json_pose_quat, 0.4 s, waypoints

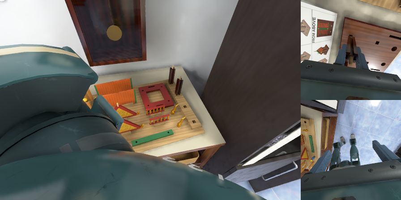R 382 -166 455, 0 0 -100, 0 -100 0, 110. L -48 724 144, 0 0 -100, -41 -91 0, 24. Base. Head 49 49. Camera 81 59 630, 44 50 -75, 75 -66 0
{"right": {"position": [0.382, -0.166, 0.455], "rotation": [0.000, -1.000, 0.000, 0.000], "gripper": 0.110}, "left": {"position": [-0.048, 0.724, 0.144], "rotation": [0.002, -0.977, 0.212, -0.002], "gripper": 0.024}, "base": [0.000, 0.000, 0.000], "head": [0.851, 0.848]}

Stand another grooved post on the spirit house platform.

{"left": {"position": [-0.046, 0.724, 0.139], "gripper": 0.000}}
